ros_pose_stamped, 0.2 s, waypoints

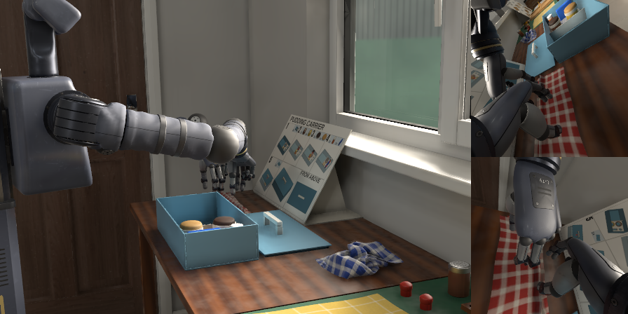R 624 41 61, -8 -1 -100, 73 68 -7, 60, tips 15 9 124, 24 84 125, 6 84 125, -10 40 66, -21 39 60. L 574 118 56, 0 2 -100, -2 100 2, 60, tips 15 -9 124, 23 -84 125, 6 -84 125, -10 -40 66, -21 -39 59. Base. Camera -296 -1490 508, 51 84 -19, 85 -52 -3
right_pose: {position: {x: 0.6242, y: 0.0410, z: 0.0608}, orientation: {x: -0.400, y: -0.916, z: 0.023, w: 0.035}}
right_gripper: {position: 0.0599}
right_thumb: {thumb_x: 0.0150, thumb_y: 0.0093, thumb_z: 0.1244}
right_index: {index_x: 0.0238, index_y: 0.0841, index_z: 0.1255}
right_middle: {middle_x: 0.0062, middle_y: 0.0844, middle_z: 0.1254}
right_ring: {ring_x: -0.0097, ring_y: 0.0405, ring_z: 0.0663}
right_little: {little_x: -0.0214, little_y: 0.0391, little_z: 0.0599}
left_pose: {position: {x: 0.5742, y: 0.1177, z: 0.0562}, orientation: {x: -0.012, y: 1.000, z: 0.009, w: 0.000}}
left_gripper: {position: 0.0598}
left_thumb: {thumb_x: 0.0146, thumb_y: -0.0093, thumb_z: 0.1243}
left_index: {index_x: 0.0234, index_y: -0.0840, index_z: 0.1253}
left_middle: {middle_x: 0.0063, middle_y: -0.0844, middle_z: 0.1251}
left_ring: {ring_x: -0.0097, ring_y: -0.0400, ring_z: 0.0662}
left_little: {little_x: -0.0213, little_y: -0.0391, little_z: 0.0595}
base: {forward: 0.0000, left: 0.0000, turn_left: 0.000}

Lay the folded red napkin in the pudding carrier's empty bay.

right_pose: {position: {x: 0.6271, y: 0.0524, z: 0.0586}, orientation: {x: -0.326, y: -0.945, z: 0.010, w: 0.026}}
right_gripper: {position: 0.0595}
right_thumb: {thumb_x: 0.0151, thumb_y: 0.0094, thumb_z: 0.1244}
right_index: {index_x: 0.0232, index_y: 0.0840, index_z: 0.1254}
right_middle: {middle_x: 0.0061, middle_y: 0.0846, middle_z: 0.1254}
right_ring: {ring_x: -0.0097, ring_y: 0.0405, ring_z: 0.0664}
right_little: {little_x: -0.0212, little_y: 0.0392, little_z: 0.0600}
left_pose: {position: {x: 0.5620, y: 0.1092, z: 0.0540}, orientation: {x: 0.067, y: 0.998, z: -0.001, w: 0.009}}
left_gripper: {position: 0.0601}
left_thumb: {thumb_x: 0.0146, thumb_y: -0.0092, thumb_z: 0.1243}
left_index: {index_x: 0.0233, index_y: -0.0842, index_z: 0.1253}
left_middle: {middle_x: 0.0063, middle_y: -0.0846, middle_z: 0.1251}
left_little: {little_x: -0.0214, little_y: -0.0391, little_z: 0.0600}
